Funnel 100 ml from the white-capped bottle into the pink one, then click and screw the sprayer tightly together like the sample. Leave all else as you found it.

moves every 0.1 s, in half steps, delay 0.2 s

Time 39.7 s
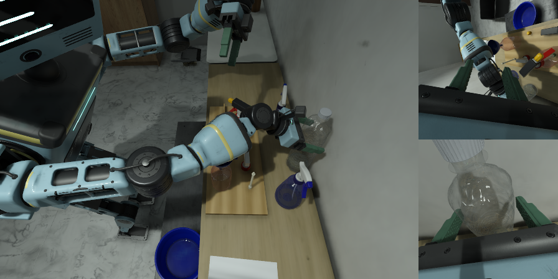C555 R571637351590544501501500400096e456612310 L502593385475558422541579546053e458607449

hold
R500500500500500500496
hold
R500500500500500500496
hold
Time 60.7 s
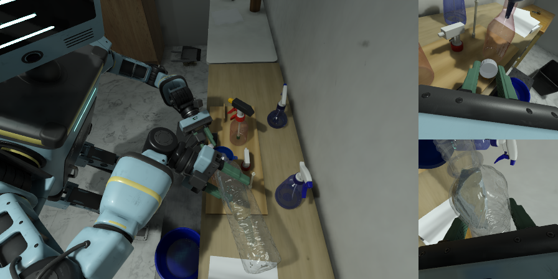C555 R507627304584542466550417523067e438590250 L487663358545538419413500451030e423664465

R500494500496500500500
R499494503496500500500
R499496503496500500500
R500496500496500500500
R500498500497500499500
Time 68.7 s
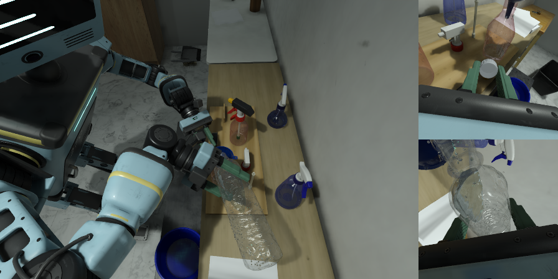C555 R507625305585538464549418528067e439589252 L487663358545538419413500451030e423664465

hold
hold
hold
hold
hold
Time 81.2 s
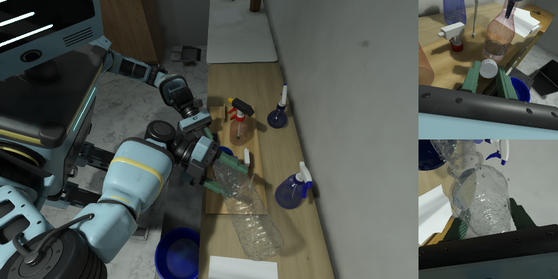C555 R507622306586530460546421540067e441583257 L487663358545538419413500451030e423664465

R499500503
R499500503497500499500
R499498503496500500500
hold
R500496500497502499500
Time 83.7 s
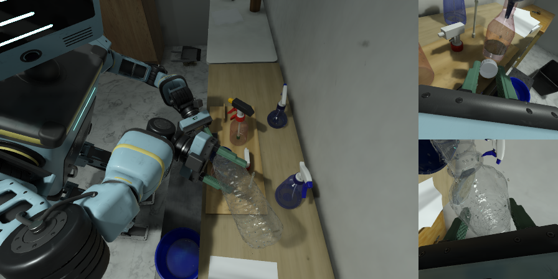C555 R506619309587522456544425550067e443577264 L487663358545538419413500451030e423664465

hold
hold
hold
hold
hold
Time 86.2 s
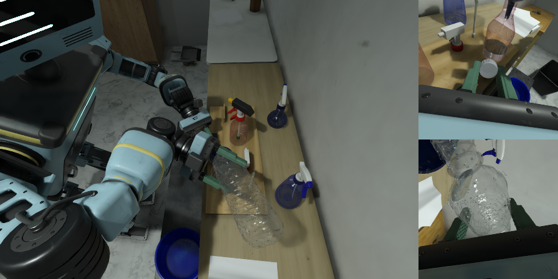C555 R506619309587522456544426550067e443577264 L487663358545538419413500451030e423664465

hold
hold
hold
hold
hold
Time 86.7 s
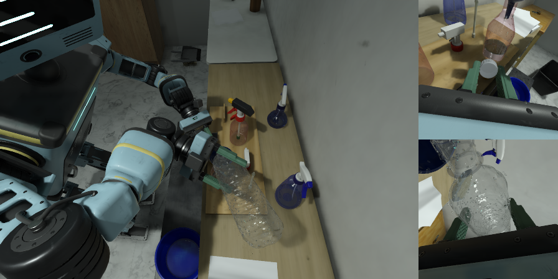C555 R506619309587522456544426550067e443577264 L487663358545538419413500451030e423664465

hold
hold
R501506497506500500500 L500488500497498508500
R500512494516500502500 L499472498492492518500
R502518488526498505500 L499446498486486534500
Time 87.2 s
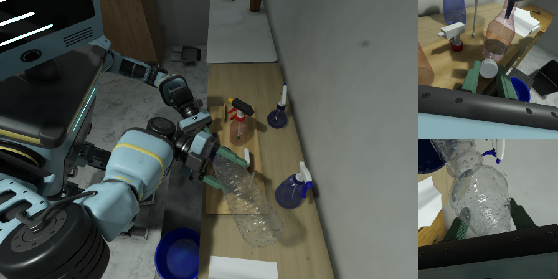C555 R506619309587522456544426550067e443577264 L487663358545538419413500451030e423664465

R503524486532498509500 L498424496478480550500
R503530486536500509500 L496402495472474563500e543484463
R504530488536500509500 L496392495469472571500e553476456
R503522492536500509500 L496390495470470573500
R500516496536500509500 L498390494469468576500
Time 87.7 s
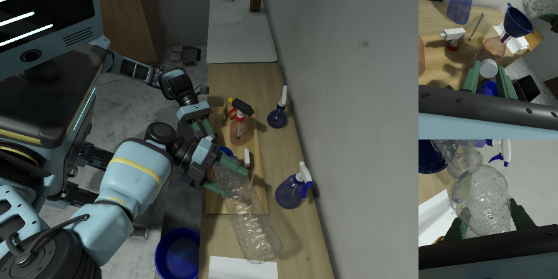C555 R507625306586536463548418531067e440582255 L487646358542541419428461442030e429663459

R499510498536500509500 L500398489471466577500
R500508500536500509500 L502408484473464576500
R500504500536500509500 L507422475475464575500
R499502503535500507500e477510471 L513438469474464573500
R500494504537498506500 L517450463476462573500
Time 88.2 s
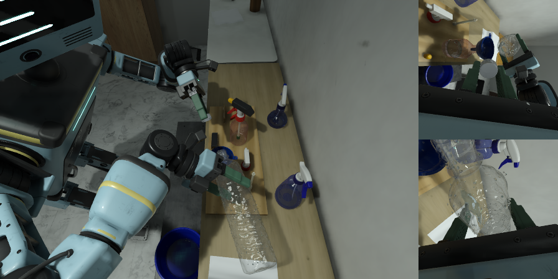C555 R507629305582553478555416502067e434587246 L486618355535548420491416446030e444652443

R500486504537498506500 L520454459477460575500
R498478505536498504500 L519456457479458576500
R496476506533500501500 L520456459480458573500
R498480505526500500500 L520456459480458573500
R500488504516500502500 L520458459480458573500
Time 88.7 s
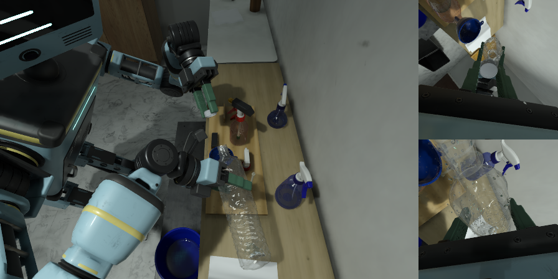C555 R507627306579561499559423475067e427590239 L490604346528554420564427474030e453641424

R501494502507500501500 L517470458485464563500
L515482459489472546500
L512498467494484526500
L507508475
L504510488
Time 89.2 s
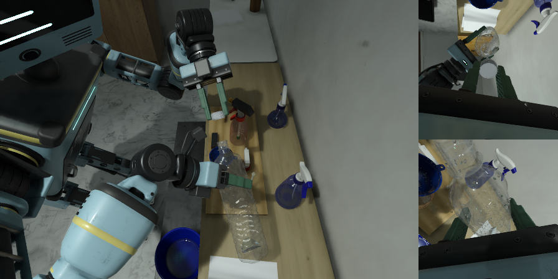C555 R507624307578562507560428465067e425591236 L495595334522558421597476509030e456629408

hold
hold
hold
hold
hold
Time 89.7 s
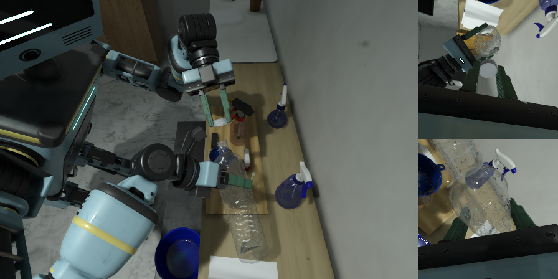C555 R507624307579561507560428465067e425591236 L496596331521558421597480511030e455629406

hold
hold
hold
hold
hold
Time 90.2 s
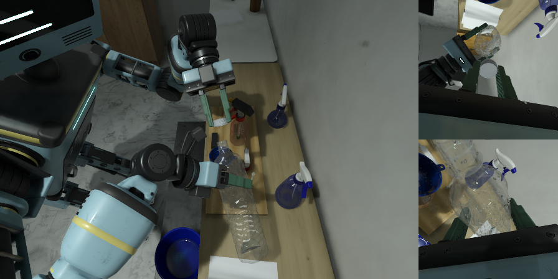C555 R507624307579561507560428465067e425591236 L496596331521558421597480511030e455629406

hold
hold
hold
hold
hold
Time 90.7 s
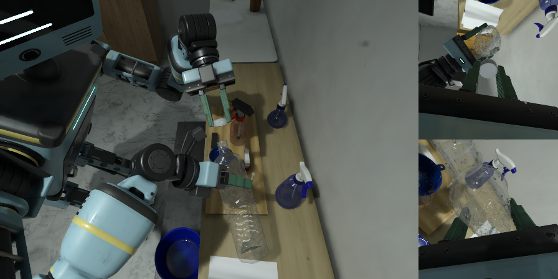C555 R507624307579561507560428465067e425591236 L496596331521558421597480511030e455629406

hold
hold
hold
hold
hold
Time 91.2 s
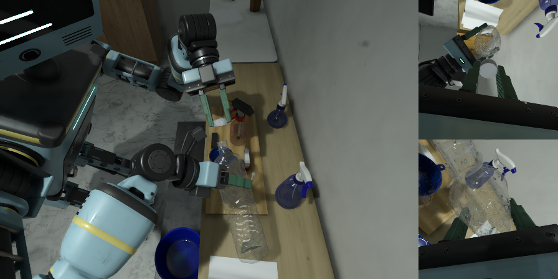C555 R507624307579561507560428465067e425591236 L496596331521558421597480511030e455629406

hold
hold
L501504497
L502510495
L501520493501498502500
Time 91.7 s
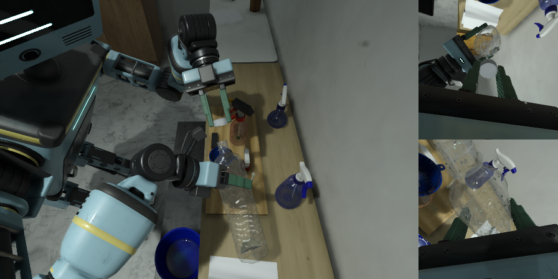C555 R507624307579561507560428465067e425591236 L496596331521558421597480511030e455629406

L500526489
L501528487
L502530484
L503524486502498499500
L503516486
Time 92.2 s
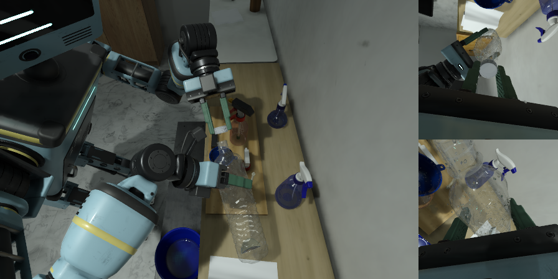C555 R507624307579561507560428465067e425591236 L496602329521558422597481512030e454632406

L504510488500500500500
L504508490
L502508490
L501508491
hold
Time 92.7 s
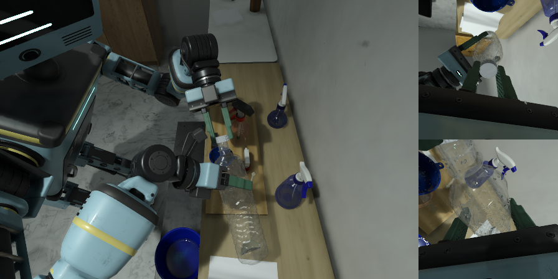C555 R507624306578562507560428464067e425591236 L497605326522558422597481513030e453634405

hold
R497492508
L502506495502504495500
L502506495512524467500
L502506495521548435500e510492520
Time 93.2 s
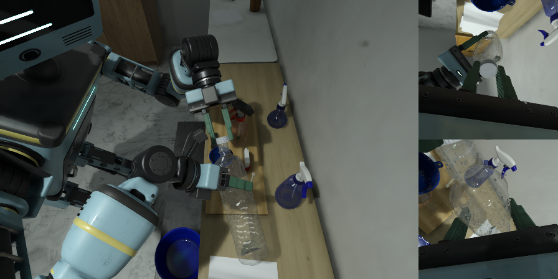C555 R507624306578562507560428464067e425591236 L497606325522558422597481512030e453634405

Re498490501 L500506496525560418500
L502506495526564416500
L502506495526564416500
L502506495526564416500
L502508495526562416500
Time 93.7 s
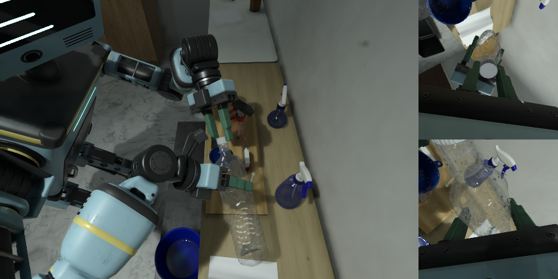C555 R507624306578562506560428465067e425590236 L497606325522559422569434470030e456631410

L503508497526562416500
L501510497526562416500
L501508497526564416500
L500508496526564416500
R499490507504498498500 L502508495526562416500e503490512
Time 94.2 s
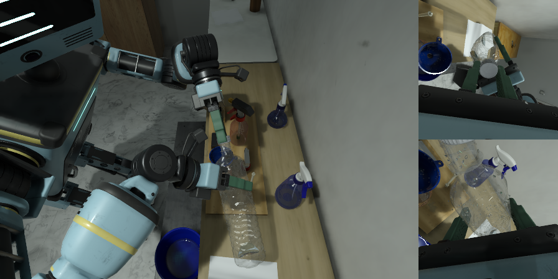C555 R507625306578562506560428465068e425590236 L497606325522558422480424438030e458626418

L502508495526562416500
L500506496526564416500
L500506496526564416500
L502504495524564417500
L502504495524564417500
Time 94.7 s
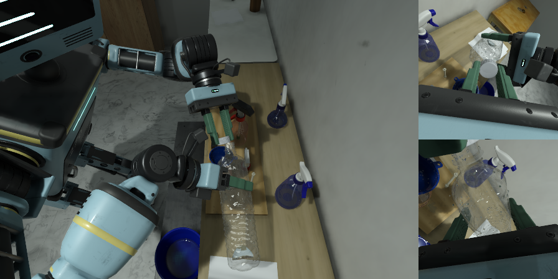C555 R507624306578562506560428464067e425590236 L497606325522559422409484462030e459622423

L502502495523564415500
R495496509 L501502493523564415500
L501502493524564417500
L501502493526564416500
L502502495525564414500
